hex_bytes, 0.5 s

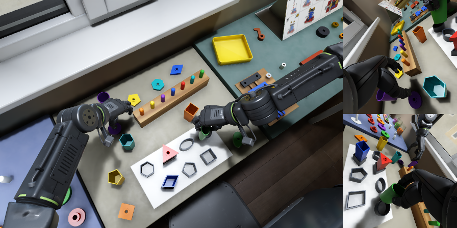R 141 640 210, 1 100 0, -99 1 17, 23, tips 13 22 104, 20 58 105, 5 58 105, -9 36 47, -18 35 43. L -131 656 243, 0 100 0, -58 0 -81, 52, tips 13 -7 104, 20 -71 105, 5 -71 105, -8 -34 55, -18 -33 50. Base. Camera 1535, 4 93 37, 100 -5 0

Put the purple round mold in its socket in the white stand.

8E28E67F28067FDC9DE568008008008008008008008008008008008008008008005076FE83E7F68103A55C9800800800800800800800800800800800800800800800800800800
